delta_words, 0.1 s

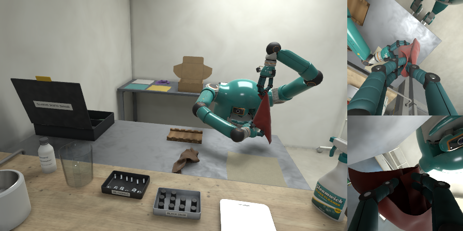R 518 515 1198, 73 9 68, -59 -42 69, 26, tips 0 -22 146, 12 20 147, -12 21 146. L 513 307 1207, -6 100 -5, 91 7 40, 0, tips 0 6 146, 12 -5 147, -12 -6 147. Base. Camera 621, 1 36 93, 100 -3 0

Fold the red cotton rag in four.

R left 1 up 1 away 1 close 9t500505500i500495500m500496500 L right 0t500492497i500506497m500508497 B500500500
